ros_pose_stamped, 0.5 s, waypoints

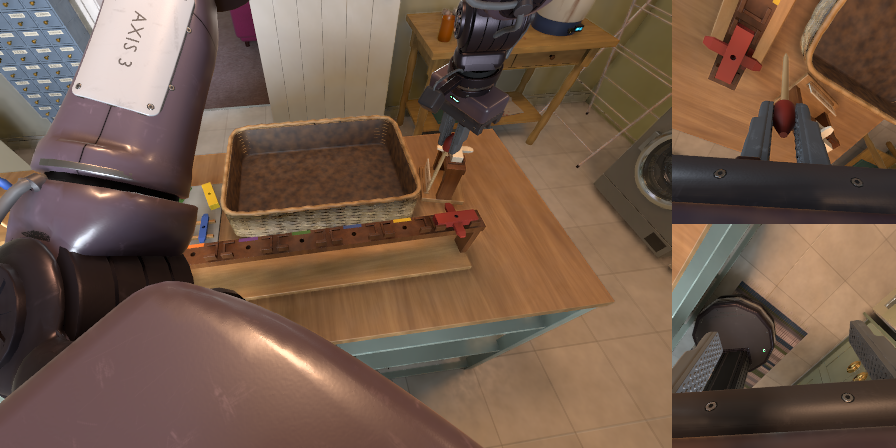R 496 -364 1175, 0 0 -100, 0 -100 0, 110. L 586 135 1194, 17 -1 -99, 33 94 5, 17. Base. Head 36 54. Camera 118 45 1543, 47 35 -81, 59 -80 0
right_pose: {position: {x: 0.4957, y: -0.3639, z: 1.1754}, orientation: {x: 1.000, y: -0.001, z: -0.001, w: 0.001}}
right_gripper: {position: 0.1100}
left_pose: {position: {x: 0.5863, y: 0.1346, z: 1.1939}, orientation: {x: 0.168, y: 0.982, z: 0.012, w: 0.083}}
left_gripper: {position: 0.0171}
base: {forward: 0.0000, left: 0.0000, turn_left: 0.000}
head: {pan: 0.635, tilt: 0.946}

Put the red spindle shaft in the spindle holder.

right_pose: {position: {x: 0.4955, y: -0.3644, z: 1.1756}, orientation: {x: 1.000, y: -0.001, z: -0.001, w: 0.001}}
left_pose: {position: {x: 0.5791, y: 0.0651, z: 1.1858}, orientation: {x: 0.159, y: 0.984, z: -0.011, w: 0.074}}
left_gripper: {position: 0.0000}
base: {forward: 0.0000, left: 0.0001, turn_left: 0.000}
